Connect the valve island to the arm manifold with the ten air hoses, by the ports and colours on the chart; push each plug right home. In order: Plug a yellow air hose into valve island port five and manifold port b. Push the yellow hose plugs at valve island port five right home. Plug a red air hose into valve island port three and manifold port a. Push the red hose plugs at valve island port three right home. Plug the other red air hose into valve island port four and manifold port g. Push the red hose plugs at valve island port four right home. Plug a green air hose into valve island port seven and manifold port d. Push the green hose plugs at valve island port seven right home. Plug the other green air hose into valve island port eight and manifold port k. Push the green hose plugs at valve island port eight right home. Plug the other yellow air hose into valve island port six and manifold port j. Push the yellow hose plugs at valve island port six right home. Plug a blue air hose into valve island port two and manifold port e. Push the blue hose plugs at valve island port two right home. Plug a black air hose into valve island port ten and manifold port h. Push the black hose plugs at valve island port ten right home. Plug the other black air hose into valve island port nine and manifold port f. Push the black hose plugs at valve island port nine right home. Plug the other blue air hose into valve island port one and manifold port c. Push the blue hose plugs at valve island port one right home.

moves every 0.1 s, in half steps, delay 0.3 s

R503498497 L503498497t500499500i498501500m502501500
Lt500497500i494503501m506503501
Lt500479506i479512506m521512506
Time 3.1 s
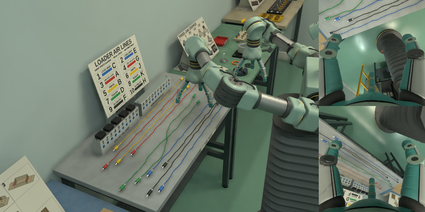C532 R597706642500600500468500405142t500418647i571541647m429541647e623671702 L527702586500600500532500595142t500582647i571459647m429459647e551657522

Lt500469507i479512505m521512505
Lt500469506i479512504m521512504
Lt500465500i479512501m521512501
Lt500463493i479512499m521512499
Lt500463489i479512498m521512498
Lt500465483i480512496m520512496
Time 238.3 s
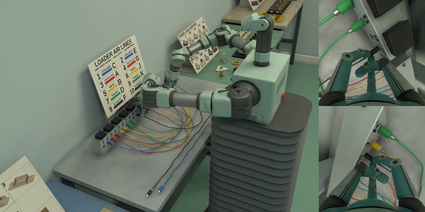C532 R497772732470594518581535453015t500528603i508504643m492505643e580690731 L459772664469594518418465546015t500472603i508495643m492496643e480698586

hold
L504496495500500500500
hold
hold
hold
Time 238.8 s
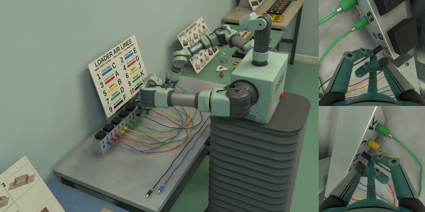C532 R498773732469593518581536454013t500529602i508500642m492501642e581690731 L459773664469593518419464546013t500472603i508500642m492500642e479697585

Li509495499m490494501
Lt500500498i508495499m492495499
Li508494499
Li511492503m488492503
Li505495505m495494505
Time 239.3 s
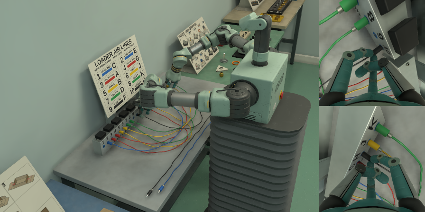C532 R498773732469593518581536454013t500528602i508500642m492501642e581690731 L460773663469593518419464546018t500472602i511498640m488498641e479697585

Li500497504m499495504
Lt500500501i497499503m503498503
Lt500500502i497500502
hold
hold
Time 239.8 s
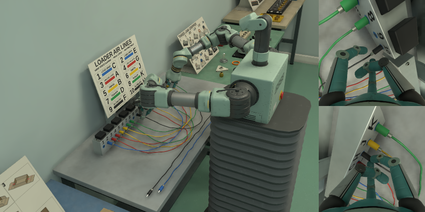C532 R498773732469593518581536454013t500529602i508500642m492501642e581690731 L460773663469593518419464546031t500472601i519491645m481491645e479697585

hold
Rt500500501i502503500m498503500
Rt500500499i508505499m492505499
hold
Ri509504499m491504499
Ri508506504m493505504
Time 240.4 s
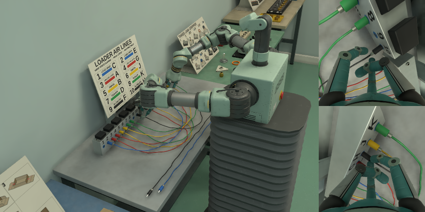C532 R498773732469593518581536454014t500528602i508500642m491501642e581690731 L460773663469593518419464546028t500472603i517491646m483491646e479697585

Ri503505505m497504505
Rt500500501i499503504m501503504
Rt500500502i498501503m502501503
hold
Rm501500501
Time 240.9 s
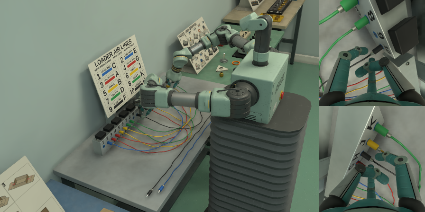C532 R498773732469593518581536454031t500529601i519509645m481509645e581690731 L460773663469593518419464546028t500472603i517491646m483491646e479697585

hold
hold
hold
R505476494500504500500 L505476494500496500500
R512456492500510500500 L509456486500490500500
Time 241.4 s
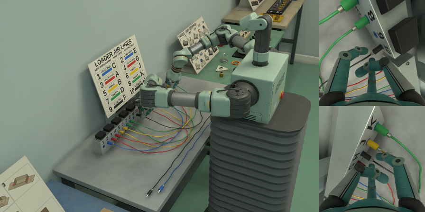C532 R498773732469593518581536454028t500529603i517509647m483509646e581690731 L460773663469593518419464546028t500472603i517491646m483491646e479697585

R532438480502524501500 L516438451502476501500
R555438464502536501500 L522438410500462503500
R573454451502548501500 L525454368500450503500
R584472444502554501500 L523472341500444503500
R588486442502558501500 L522486327500440503500
R589494444502560501500 L521496321499438502500
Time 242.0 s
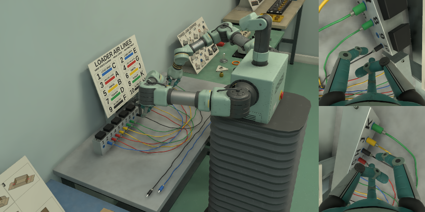C532 R503765729471593522575537445028t500529603i517509647m483509646e585684733 L462765656466593514414463535028t500472603i517491646m483491646e477690578

R589496444502560501500e498492499 L521496321499438502500
R591498445502560501500e491492495 L523498323499438502500
R591498442503558503500 L523498323499440502500
R591498442504558501500 L523498323499440502500
R591498442503558500500 L523500323499440502500
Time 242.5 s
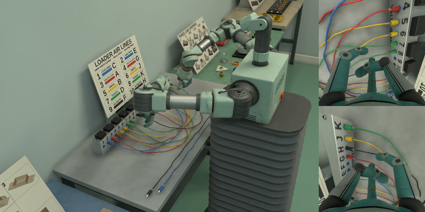C532 R519763719480593532549538421028t500528603i517509647m483509646e588682734 L465762624462592501408462500028t500472603i517491646m483491646e474687556

R591498442503560500500 L523500323499438502500
R592500443503560500500 L523500323497438503500
R591500445503560500500 L524500324497438503500
R591502445503560500500 L524502324496440502500
R589504444503560500500 L523504326496440502500
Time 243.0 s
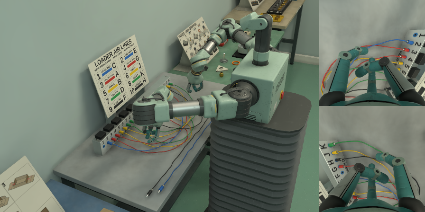C532 R536763708493592539516540410028t500529603i517509647m483509646e585683733 L469763591463592486415461465028t500472603i517491646m483491646e476687531

R589510444503560497500 L523510326497440500500
R587516447503558497500 L521516331497440500500
R580526459501554496500 L517526349497446500500
R568534473503548497500e497548497 L514534372496454502500
R550542492501536498500e509542502 L505540409497464503500e541518446
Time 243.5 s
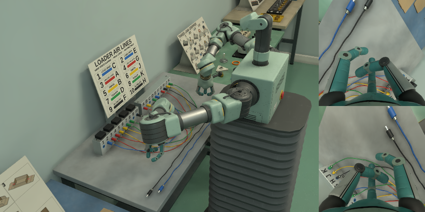C532 R552764699507591541484541410028t500529603i517509647m483509646e582686732 L472764561470591472433459438028t500472603i517491646m483491646e485688510

R535544505502524501500 L499542440499474502500e522514476
R521538512500514503500 L496534466499484502500
R511526512 L498524483
L499512492
R505504504500502500500 L501504496500498500500
